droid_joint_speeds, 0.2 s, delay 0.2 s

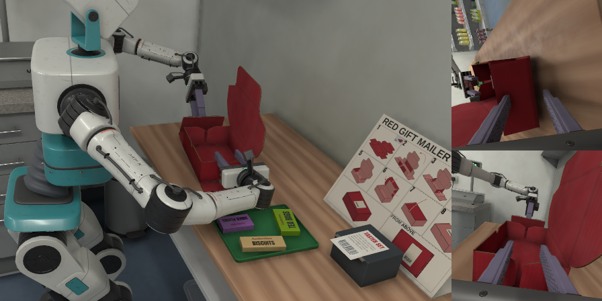R joints 56 58 -73 88 -17 62 -103, 461 -112 79, -2 99 -10, 100 2 4, 52. L joints 81 67 -90 94 -42 64 -170, 458 195 49, -1 -80 -60, 0 60 -80, 64. Torso joints 295. Base. Camera 14 -1312 748, 31 84 -45, 95 -29 10

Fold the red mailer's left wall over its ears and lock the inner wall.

[-0.01, 0.00, 0.00, -0.02, 0.01, 0.02, -0.01, 0.57, 0.07, -0.11, 0.07, 0.16, -0.20, -0.10, 0.36, 0.56, -0.001, 0.000, 0.000, 0.00]
